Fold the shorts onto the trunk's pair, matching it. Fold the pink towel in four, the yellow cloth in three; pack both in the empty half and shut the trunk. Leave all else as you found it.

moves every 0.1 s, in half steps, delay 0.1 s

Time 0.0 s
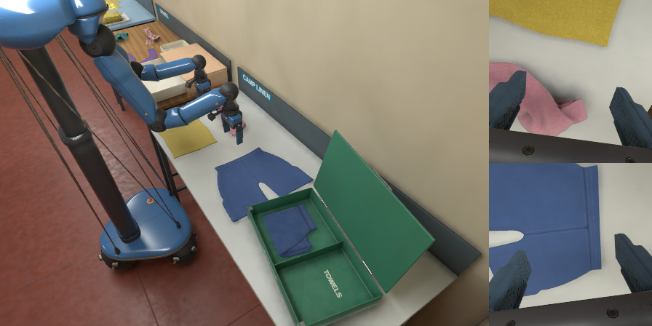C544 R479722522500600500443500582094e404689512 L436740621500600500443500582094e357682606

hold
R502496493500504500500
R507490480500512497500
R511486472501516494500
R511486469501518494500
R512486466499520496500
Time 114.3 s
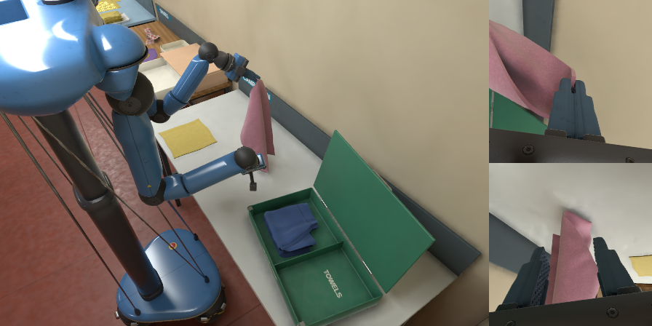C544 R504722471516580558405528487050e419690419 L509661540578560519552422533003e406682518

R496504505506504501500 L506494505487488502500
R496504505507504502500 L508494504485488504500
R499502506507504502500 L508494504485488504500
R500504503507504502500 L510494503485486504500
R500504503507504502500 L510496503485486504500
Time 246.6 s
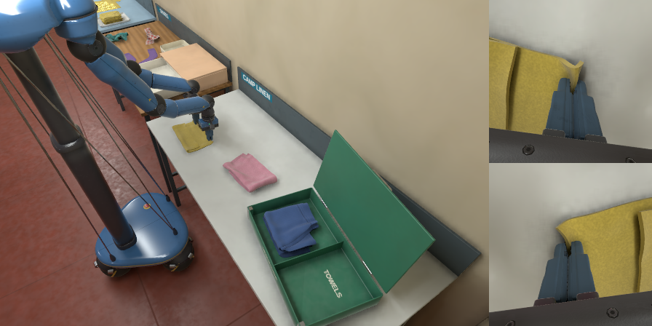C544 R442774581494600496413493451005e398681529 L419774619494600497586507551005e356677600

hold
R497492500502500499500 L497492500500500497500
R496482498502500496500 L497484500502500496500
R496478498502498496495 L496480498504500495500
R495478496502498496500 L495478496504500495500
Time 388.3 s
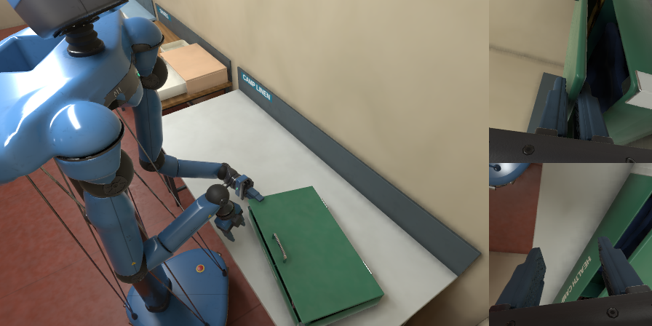C544 R484745413520598507555483582059e411706361 L509749450570505429488599496013e402705471

hold
L500498500500500500510
hold
hold
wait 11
L497500500506504501500
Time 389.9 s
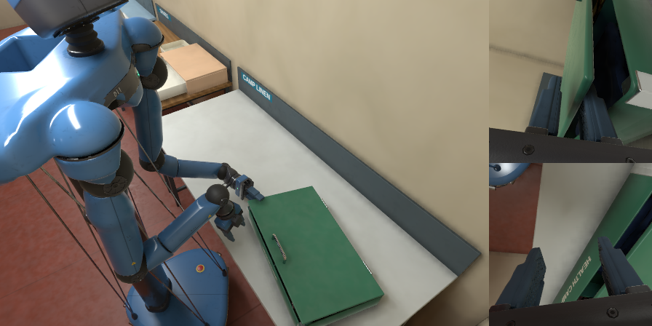C544 R484745413520598507555483582059e411706361 L509749450570505429488599496023e402705471

L497502500510508503500
L497502500511510504500
L497502500511512504500
L496502501514514505500
L496502501518516507500
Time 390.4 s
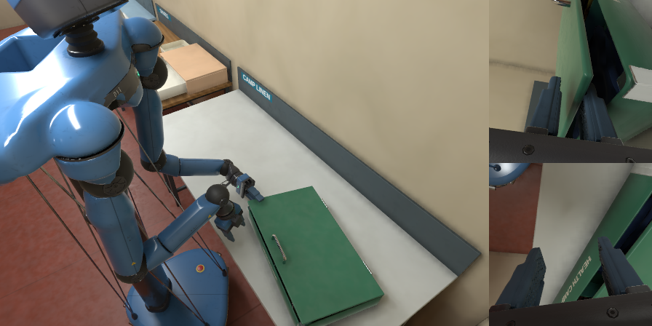C544 R484745413520598507555483582059e411706361 L508750450563514424486599506023e404705471

L496502501520518510500
L496502501520518510500
L496504501521520512500
L496504501522520513500
L497502500522520513500
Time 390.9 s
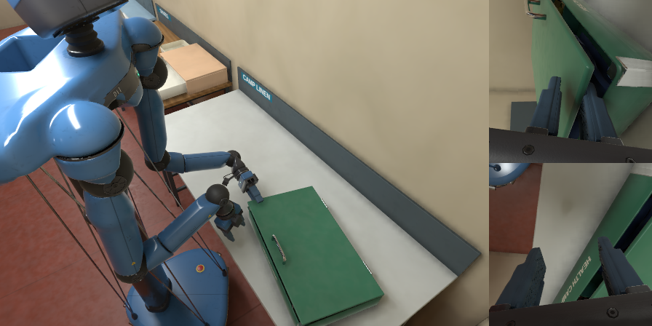C544 R484745413520598507555483582059e411706361 L507752450547535419480594528023e407706472

L496502501522518513500
L496502501520516513500
L498502501517514512500
L497502500514512512500
L500500500512510509500
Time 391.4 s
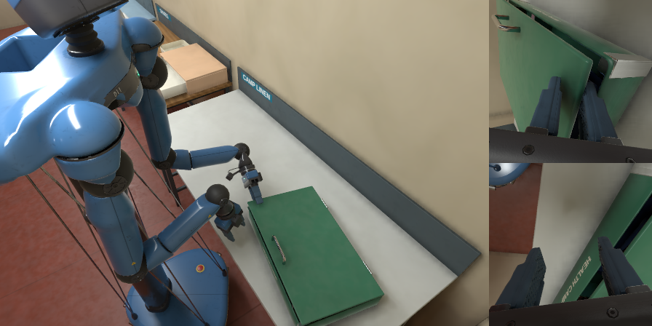C544 R484745413520598507555483582059e411706361 L506753450529555421475583549024e413707475

L499500498509508508500
L499500498508506507500
L499498498505504504500
hold
hold
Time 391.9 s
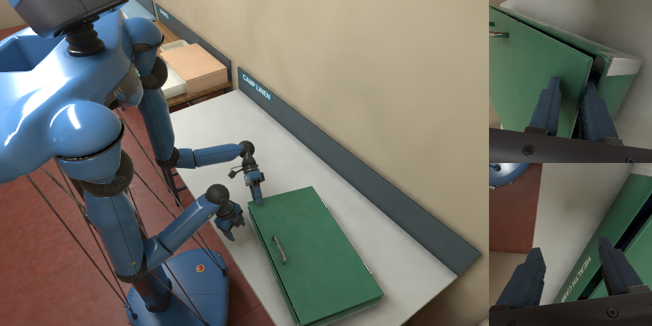C544 R484745413520598507555483582059e411706361 L506753450521562424473578556024e416707476

hold
L500498500
L500498503499500498500
L498498504
L498498504502500499500
L498500504500500497500
hold
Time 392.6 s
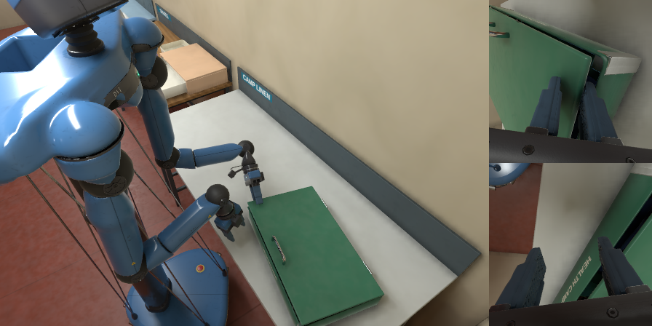C544 R484745413520598507555483582059e411706361 L506753451521562424474578557023e416707476

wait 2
L500498500
hold
L500498500500498500500
L498500501
L498502504500500497500
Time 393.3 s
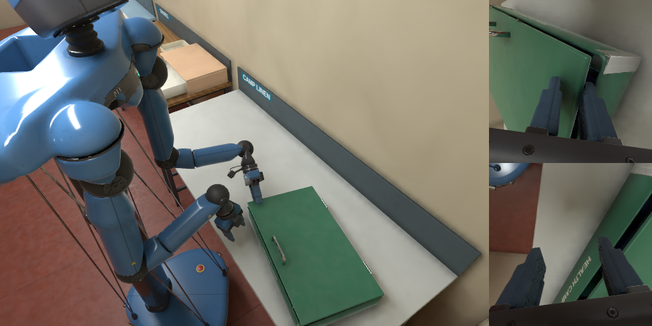C544 R484745413520598507555483582059e411706361 L506753451522561424475579556023e416707476

L498504504502500496500
L498504504
L498506507503500498500
L498506507503500498500
L498508507503498498500
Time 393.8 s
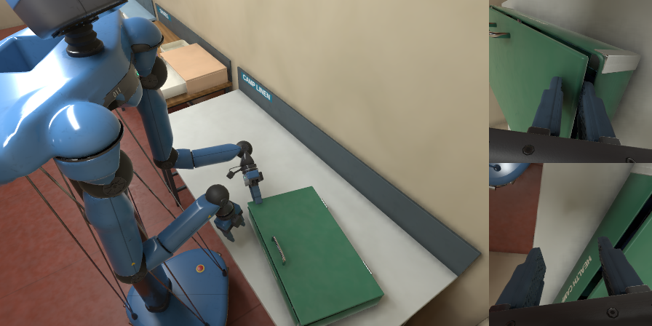C544 R484745413520598507555483582059e411706361 L505754451524561424478579557021e415707476

L497510510503498498500
L497512510
L501502502501500502500
hold
L500502503504500502500
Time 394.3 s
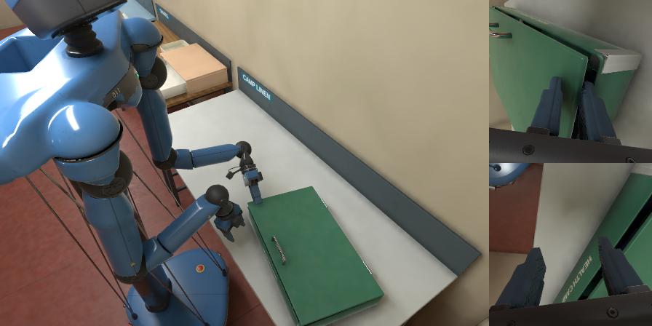C544 R484745413520598507555483582059e411706361 L505753451525559424479580556022e414707475

hold
L500502503
hold
L500502503504498499500
L500502503507498500500
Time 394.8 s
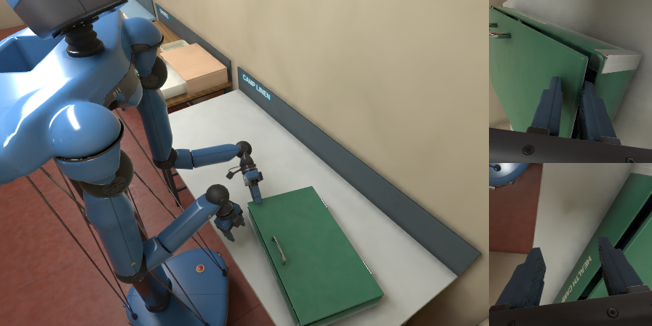C544 R484745413520598507555483582059e411706361 L505754451525560424479580557022e414707475

L499500506507498500500
L498500507
L497502510
hold
L497502512
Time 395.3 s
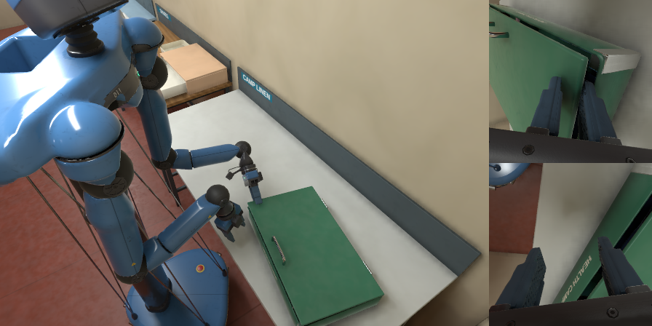C544 R484745412520598507555483582059e411706361 L505754451526562426479579558022e413707475

L497504512
L500498503501500502500
L500498500
hold
hold
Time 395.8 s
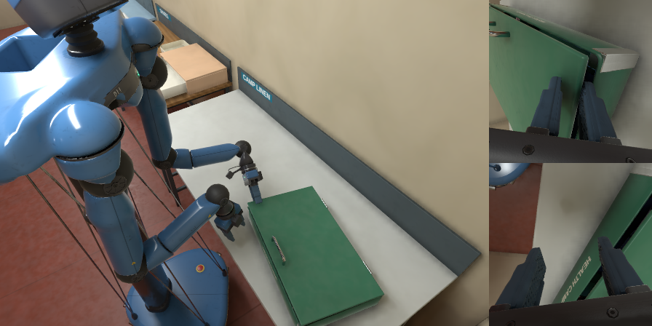C544 R484745413520598507555483582059e411706361 L505753452526562425479579558022e413707475

hold
hold
L498498504503498500500
L498496504
L500494503
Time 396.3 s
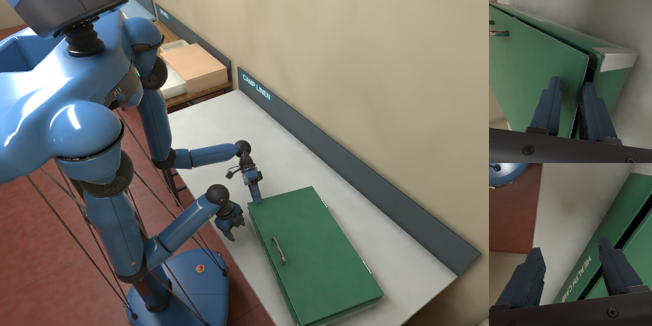C544 R484745413520598507555483582059e411706361 L505754452526563427478578559023e413707475

L500494503
L500494503
L500496503
L500498503
L500500503
